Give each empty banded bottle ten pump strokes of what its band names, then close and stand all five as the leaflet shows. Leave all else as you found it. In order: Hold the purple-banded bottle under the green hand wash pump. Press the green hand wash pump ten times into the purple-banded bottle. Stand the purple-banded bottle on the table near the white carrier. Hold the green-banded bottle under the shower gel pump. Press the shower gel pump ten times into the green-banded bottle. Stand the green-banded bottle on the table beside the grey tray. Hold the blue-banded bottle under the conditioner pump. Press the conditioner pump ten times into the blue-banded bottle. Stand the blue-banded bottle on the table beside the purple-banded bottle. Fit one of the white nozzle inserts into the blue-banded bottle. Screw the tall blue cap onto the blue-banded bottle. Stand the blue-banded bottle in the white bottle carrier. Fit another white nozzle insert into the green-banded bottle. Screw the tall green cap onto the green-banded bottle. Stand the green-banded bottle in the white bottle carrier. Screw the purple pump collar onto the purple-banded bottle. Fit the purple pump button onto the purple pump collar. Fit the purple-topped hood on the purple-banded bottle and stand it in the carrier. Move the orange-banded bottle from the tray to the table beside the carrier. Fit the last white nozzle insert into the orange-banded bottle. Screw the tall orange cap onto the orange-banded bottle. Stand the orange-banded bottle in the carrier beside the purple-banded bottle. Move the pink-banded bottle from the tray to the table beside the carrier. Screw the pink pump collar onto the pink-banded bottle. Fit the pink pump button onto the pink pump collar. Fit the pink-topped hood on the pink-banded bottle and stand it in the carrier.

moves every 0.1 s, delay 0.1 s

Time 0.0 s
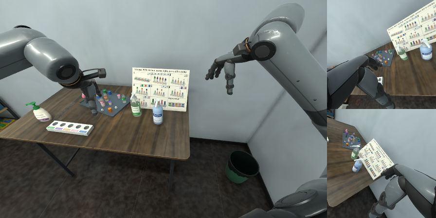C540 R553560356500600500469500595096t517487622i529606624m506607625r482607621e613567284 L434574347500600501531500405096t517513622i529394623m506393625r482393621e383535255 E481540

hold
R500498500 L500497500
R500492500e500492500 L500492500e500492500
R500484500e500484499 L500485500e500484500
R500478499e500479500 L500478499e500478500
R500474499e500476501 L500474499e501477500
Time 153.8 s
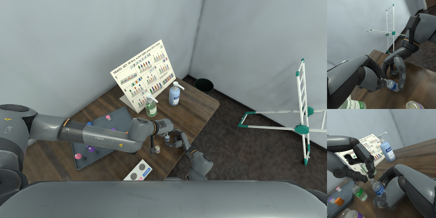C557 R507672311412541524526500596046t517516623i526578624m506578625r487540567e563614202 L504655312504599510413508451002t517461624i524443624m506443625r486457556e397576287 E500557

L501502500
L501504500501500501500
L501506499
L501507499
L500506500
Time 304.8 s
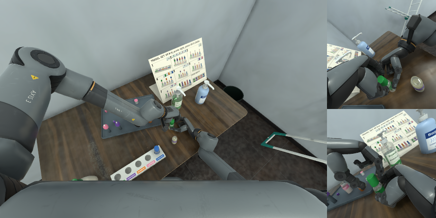C557 R513672330409541509509500600022t516527623i525565624m506565624r486543556e582616228 L512658330502600498425500433035t517479623i526427624m506427624r487460566e423553310 E500557

L502500499501448501500e521528500
L502500499501449501500
L503500500501452501500t500497500i500503500m500503500e530529497
L502500500501460501500t500494500
L502500500501472501500t500500501i500501500m500501500
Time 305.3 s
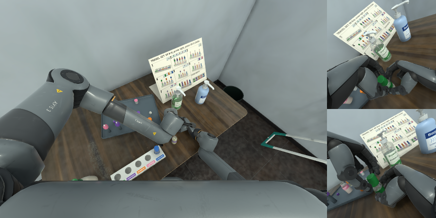C557 R513672330409541509509500600022t516527623i525565624m506565624r486543556e582616228 L513658331503600500513500401034t517478623i526428624m506428624r487460566e434568309 E500557

L501500500500486501500t500497500i500504500m500505500
Lt500497500i500504500
Lt500495500i500504500m500505500
Lt500496500i500504500m500499500
Lt500496500i500504500m500499500
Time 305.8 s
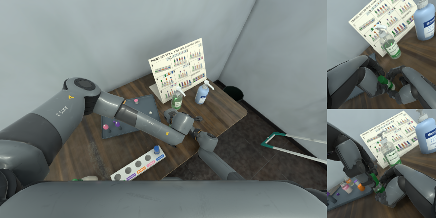C557 R513672330409541509509500600022t516527623i525565624m506565624r486543556e581616228 L513658331502600501538501408023t517473623i525433624m506433625r487460566e439573308 E500557

Lt500496500i500505500
Lt500496500i500499500
Lt500498499i500502499m500502499
Lt502485495i499509497m500508497r500500498
Lt503476491i499515495m500513495r500500497
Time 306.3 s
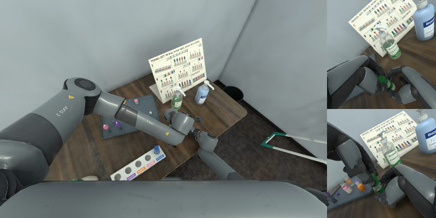C557 R513672330409541509509500600022t516527623i525565624m506565624r486543556e581616228 L513658331502600501538501407019t517469624i525435625m506432625r487460566e439573308 E500557

Li499514496r500500497
L500500500500505500500r500500497
L499500500500516500500r500500497e491488504
L499500499500529499500r500500497
L498500499500541499500t503475490i499514495m500513495r500500497e476473505
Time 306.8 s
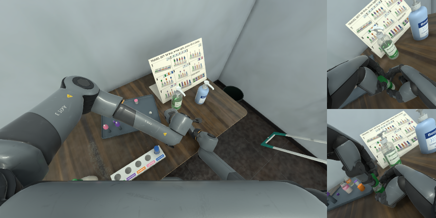C557 R513672330409541509509500600022t516527623i525565624m506565624r486543556e581616228 L513658331501600501527501404015t517467623i525437624m506434624r487460562e437571308 E500557

L498500500500549500500t503472487i499515494m500514494
L497501500499552500500t504469485i499517493m500516493r500499498e474470501
L497500500499552499500r500499498
L497500501499552499500t504470486e484477499
L497500501500553499500r500499499
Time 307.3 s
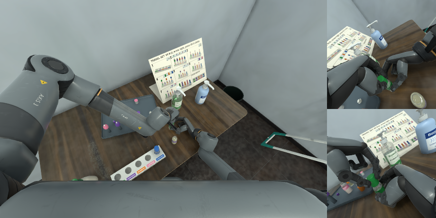C557 R513672330409541509510500600022t516527623i525565624m506565624r486543556e582616228 L512658330502600499442501418013t517466622i525438624m506434624r487459558e425556310 E500557

L498500502500552500500
L498500503499551500500
L498501503499552500500
L499500503499552499500
L500500503499552500500
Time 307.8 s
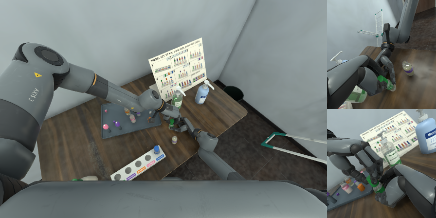C557 R513672330409541509510500600022t516527623i525565624m506565624r486543556e582616228 L511658330500600498400500504013t517466623i525438624m506434624r487458557e427551311 E500557

L501500503499548500500
L501500503499540500500
L501500502500528500500t502481493i499510497m500510496
L501500501500514500500t500497499i500502499m500502499
Lt500501500i500499500m500499500
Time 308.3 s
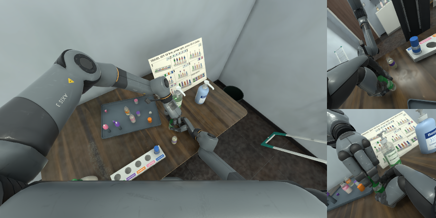C557 R513672330409541509510500600022t516527623i525565624m506565624r486543556e581616228 L511658331499600498433501575014t517466623i525438624m506434624r487458557e444556312 E500557

Lt500501500i500499500m500499500
Lt500501500i500499500m500498500
Lt500502500i500498500m500498500
Lt500510500i501493500m500493500r500501503
Rt506533487 Lt500511500i501491500m500493500r500501505
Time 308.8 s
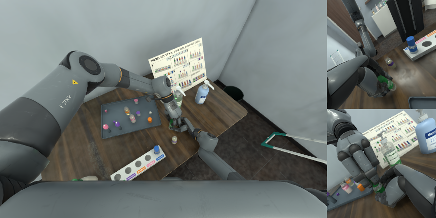C557 R513672330409541509509500600022t516527623i525565624m506565624r486543556e582616228 L511658331499600498436501577020t517469623i525434624m506431624r487458557e446557312 E500557

Lt500508500m500496500r500501505
Li500498500m500501500r500501506
L500500500500495500500i500501500m500503500
L500500499500484500500t500500501r500500503
L499500499501471500500
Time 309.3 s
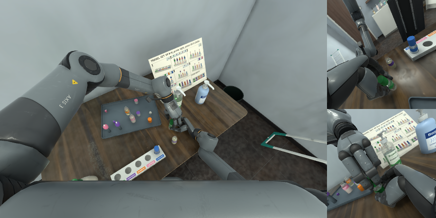C557 R513672330409541509509500600022t517527623i525565624m506564624r486543556e582616228 L511658332499600498434501575036t517479623i526427624m506426625r487460565e445556312 E500557

L499500498501459500500r500500501
L500499498500451500500
L500499498500449499500
L501500498501449499500
L502500497501448500500
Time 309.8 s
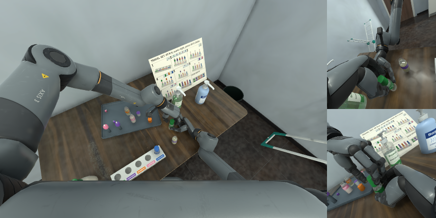C557 R513672330409541509509500600022t517527623i525565624m506564624r486543556e582616228 L511658331500600497400500507035t517479624i526427624m506428625r487460566e428552311 E500557

L502500498500452500500
L501500499500461500500
L500500499501472500500
L500500499501486500500
L500501499
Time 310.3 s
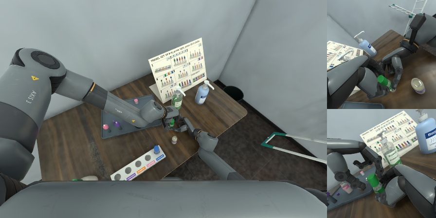C557 R513672330409541509509500600022t517527623i525565624m506564624r486543556e582616228 L512658330502600498425501434035t517479624i526427624m506428625r487460566e423553310 E500557

hold
Rt504533487
hold
hold
hold
